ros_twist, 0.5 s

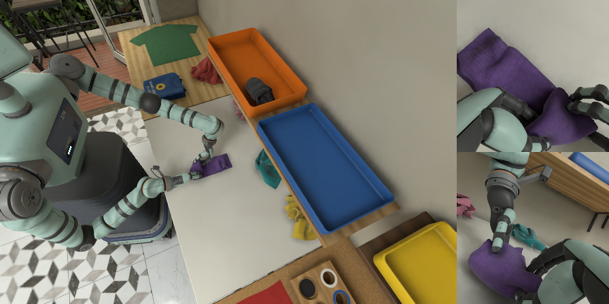R 478 -55 806, 46 41 -79, 88 -9 46, 26, tips 14 25 103, 18 61 105, 3 65 105. L 499 2 817, -80 -36 -47, -53 6 85, 11, tips 13 -27 105, 18 -51 105, 4 -51 106. Base. Camera 586 -464 1696, 6 50 -86, 100 -10 1

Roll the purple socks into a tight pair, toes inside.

right_twist: {linear: {x: 0.012, y: -0.003, z: -0.003}, angular: {x: 0.00, y: -0.05, z: 0.00}}
right_gripper: {position: 0.014}
right_thumb: {thumb_x: 0.000, thumb_y: -0.003, thumb_z: 0.002}
right_index: {index_x: 0.000, index_y: -0.006, index_z: 0.000}
right_middle: {middle_x: 0.000, middle_y: -0.011, middle_z: 0.000}
left_twist: {linear: {x: 0.000, y: 0.000, z: 0.000}, angular: {x: 0.00, y: 0.00, z: 0.00}}
left_gripper: {position: 0.007}
left_thumb: {thumb_x: 0.000, thumb_y: 0.000, thumb_z: 0.000}
left_index: {index_x: 0.000, index_y: 0.000, index_z: 0.000}
left_middle: {middle_x: 0.000, middle_y: 0.000, middle_z: 0.000}
cmd_vel: {linear: {x: 0.000, y: 0.000}, angular: {z: 0.000}}
